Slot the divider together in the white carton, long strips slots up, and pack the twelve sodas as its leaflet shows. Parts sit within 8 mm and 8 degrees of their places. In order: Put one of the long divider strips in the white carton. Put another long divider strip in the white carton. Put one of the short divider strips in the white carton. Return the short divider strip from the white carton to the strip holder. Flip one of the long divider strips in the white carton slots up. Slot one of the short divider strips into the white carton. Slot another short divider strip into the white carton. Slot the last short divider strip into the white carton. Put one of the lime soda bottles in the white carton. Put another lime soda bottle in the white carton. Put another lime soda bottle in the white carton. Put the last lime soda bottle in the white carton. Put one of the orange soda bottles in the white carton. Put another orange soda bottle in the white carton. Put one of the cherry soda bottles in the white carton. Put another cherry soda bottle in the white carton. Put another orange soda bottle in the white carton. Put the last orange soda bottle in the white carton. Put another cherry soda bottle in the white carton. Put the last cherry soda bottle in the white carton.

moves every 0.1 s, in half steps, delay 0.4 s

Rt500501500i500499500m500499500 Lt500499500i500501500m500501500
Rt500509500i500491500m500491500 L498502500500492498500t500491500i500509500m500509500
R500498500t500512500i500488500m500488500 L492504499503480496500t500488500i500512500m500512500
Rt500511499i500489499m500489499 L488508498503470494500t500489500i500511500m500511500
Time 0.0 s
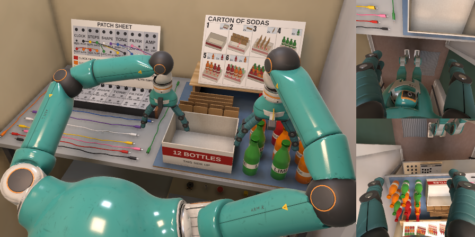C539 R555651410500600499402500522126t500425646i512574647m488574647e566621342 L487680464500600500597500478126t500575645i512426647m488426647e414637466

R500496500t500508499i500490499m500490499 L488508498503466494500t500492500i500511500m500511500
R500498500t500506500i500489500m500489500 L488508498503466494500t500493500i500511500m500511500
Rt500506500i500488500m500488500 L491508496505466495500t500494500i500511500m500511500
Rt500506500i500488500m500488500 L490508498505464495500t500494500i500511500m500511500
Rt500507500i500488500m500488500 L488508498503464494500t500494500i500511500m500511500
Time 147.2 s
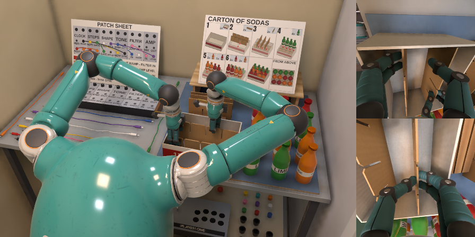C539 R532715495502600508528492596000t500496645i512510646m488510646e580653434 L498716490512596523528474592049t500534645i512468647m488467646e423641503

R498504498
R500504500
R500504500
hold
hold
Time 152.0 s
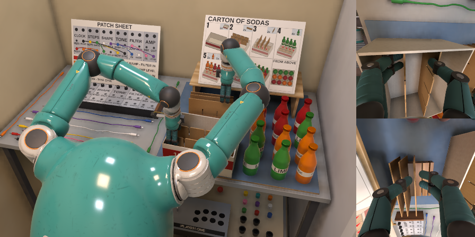C539 R548706537500600499477499403013t500485645i512515646m488514646e558652463 L496716491509596527528471592049t500534645i512468647m488467646e424640502

R498500498
R498498498
hold
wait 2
R502510500
R504518503
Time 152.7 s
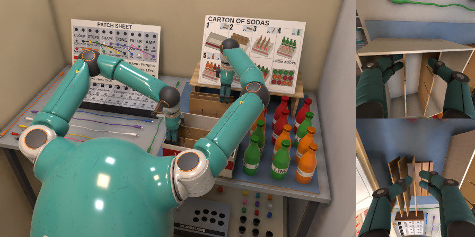C539 R547706536500600499478499403013t500485645i512515646m488514646e558652463 L496716491509596527528471592049t500534645i512468647m488467646e424640502

R504522503
R500520502
R500518500
R500516500
R500510500
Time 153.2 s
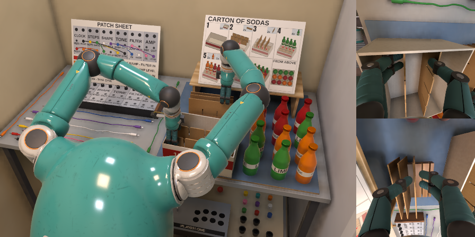C539 R548710537500600499478499403013t500485645i512515646m488514646e559654463 L496716491509596527528471592049t500534645i512468647m488467646e424641502

hold
hold
Rt500503500i500496500m500496500
Rt500504500i500495500
Rt500504500i500495500m500496500
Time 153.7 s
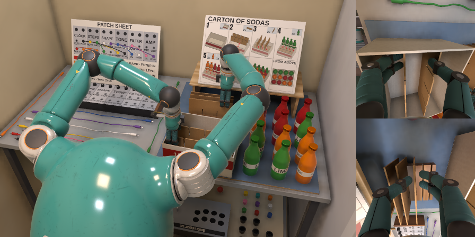C539 R548712537500600499478499403013t500485645i512515646m488514646e559655463 L496716491509596527528471592049t500534645i512468647m488467646e424640502

Rt500504500i500495500m500495500
Rt500504500i500495500
Rt500504500i500495500m500495500
Rt500501500i500499500m500499500
Rt500508496i500494497m500494497
Rt500515491i500488493m500489494
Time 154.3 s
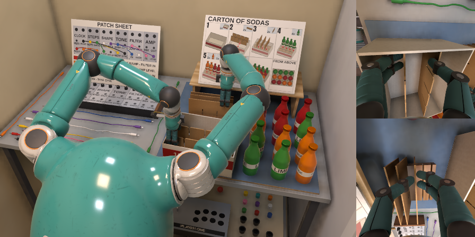C539 R548712537500600499478499403000t500490646i512508647m488508647e559655463 L496716491509596527528471592049t500534645i512468647m488467646e424640502

Rt500520488i500484491m500485492
R500498500t500519490i500485493
R500484500i500485493
R500468500500498500500
R499456504500492500500
R501450506500482498500
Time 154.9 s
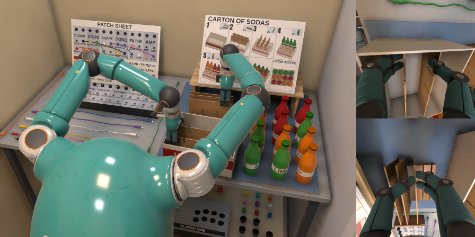C539 R548712537500600499478499403000t500492644i512507646m488507646e559655463 L496716491509596527528471592049t500534645i512468647m488467646e424641502

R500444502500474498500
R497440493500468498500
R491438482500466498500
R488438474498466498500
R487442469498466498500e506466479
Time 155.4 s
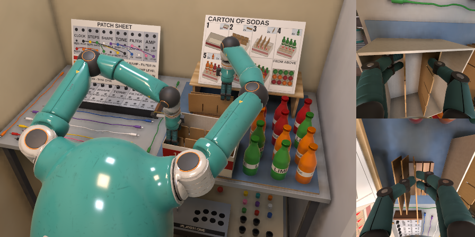C539 R548702538501600499487499401000t500492644i512507646m488507646e556650464 L496716491509596527528471592049t500534645i512468647m488467646e424640502

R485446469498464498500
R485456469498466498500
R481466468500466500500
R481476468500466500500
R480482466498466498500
